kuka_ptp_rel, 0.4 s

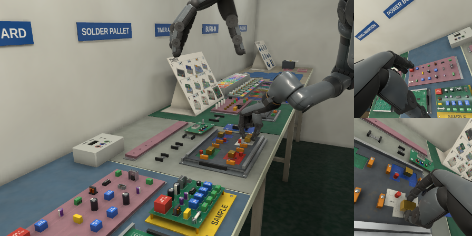R joints -23 39 -37 131 -23 -88 92, 353 -260 37, 3 -1 -100, 68 -73 2, 9, tips 17 27 124, 25 61 125, 6 45 63, -14 42 56. L joints 54 64 -37 132 57 -95 68, 533 143 363, 0 0 -100, -100 0 0, 96, tips 17 13 122, 29 -106 123, 6 -107 125, -18 -107 121. Torso joints 708. Base. Camera 577 710 401, 3 -95 -30, -100 -3 -1

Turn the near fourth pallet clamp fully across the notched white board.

R: GRIP(19.3)
R: SET_thumb({thumb_x 0.4, thumb_y -5.1, thumb_z 0.0})
R: SET_index({index_x 1.1, index_y 8.6, index_z 0.0})
R: SET_middle({middle_x 0.0, middle_y -0.2, middle_z 7.3})
R: SET_ring({ring_x 0.0, ring_y -1.7, ring_z 6.9})
